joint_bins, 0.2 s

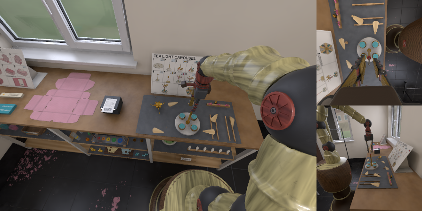R joints 0 -6 30 104 0 52 95, 493 4 224, 0 0 -100, -100 8 0, 26. Torso joints 185. Base. Camera 49 193 865, 57 1 -82, 2 -100 0

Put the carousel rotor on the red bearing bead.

122 130 123 121 130 137 130 127 128 128 128 128
